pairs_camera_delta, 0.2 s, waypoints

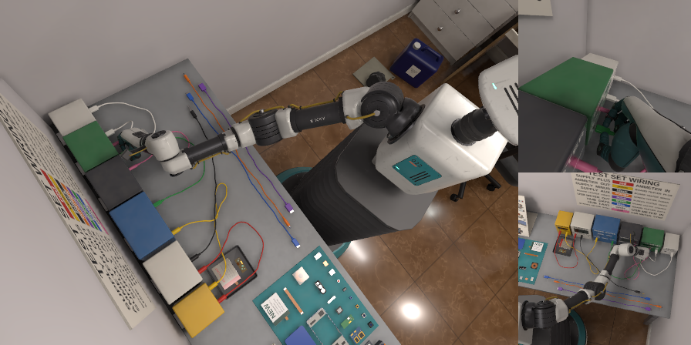R -445 -65 1087, -50 48 72, -58 -80 14, 2, tips 16 35 106, 19 58 109, 6 46 63, -10 43 55, -22 42 50. Base. Camera 1118, 18 -29 -94

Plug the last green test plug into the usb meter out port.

position x=-6 y=+5 z=-4 rotation rx=-0.4 ry=-0.1 rz=-0.3 grip=-2 thumb thumb_x=+4 thumb_y=+19 thumb_z=-11 index index_x=+4 index_y=-19 index_z=-13 middle middle_x=+0 middle_y=-1 middle_z=+0 ring ring_x=-1 ring_y=+0 ring_z=+0 little little_x=+0 little_y=+0 little_z=+0 | base forward=+0 left=+0 turn_left=+0.0
